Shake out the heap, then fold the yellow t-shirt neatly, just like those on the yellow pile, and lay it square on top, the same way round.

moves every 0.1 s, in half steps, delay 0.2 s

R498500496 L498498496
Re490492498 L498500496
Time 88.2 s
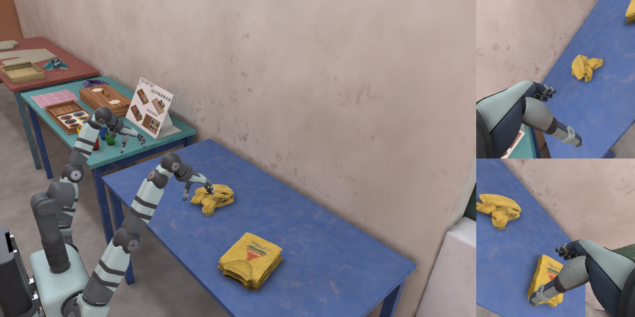C530 R467710545499600500583501555081t513490603i518589604m503590605r489590602e413719493 L389704622501600500417500444081t513510603i518411604m503411605r489410602e336713583

Re475474490
R498500496e468460485 Le496486502
Re469456482 Le495480503
Re473454482 Le495476503
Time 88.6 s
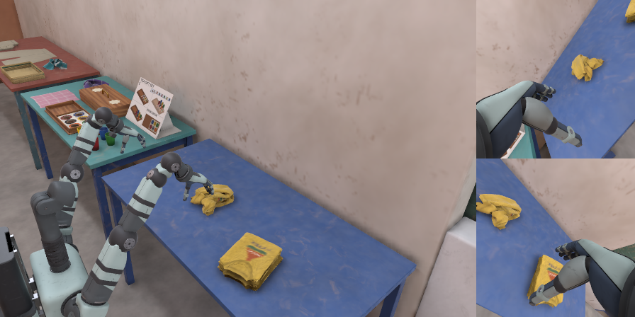C530 R467710545499600500583501555081t513490603i518589604m503590605r489590602e410716492 L389704622501600499417500444081t513510603i518411604m503411605r489410602e335712583

Re479458481 Le496476502
Re486464485 Le499478503
R499498498e490472489 Le502482504
Re495482494
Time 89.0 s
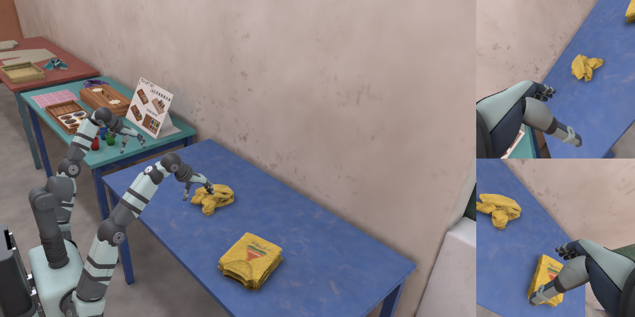C530 R467710545499600500583501555081t513490603i518589604m503590605r489590602e404706488 L389704622501600500417500444081t513510603i518411604m503411605r489410602e333707583

hold
hold
hold
L498496496 B505502502
B514505505
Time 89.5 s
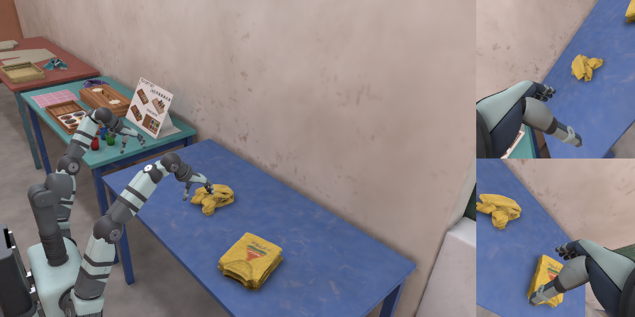C530 R467710545499600500583501555081t513490603i518589604m503590605r489590602e402702486 L389704622501600499417500444081t513510603i518411604m503411605r489410602e333704583

B526510509
B537514513
B545517516
B550519518
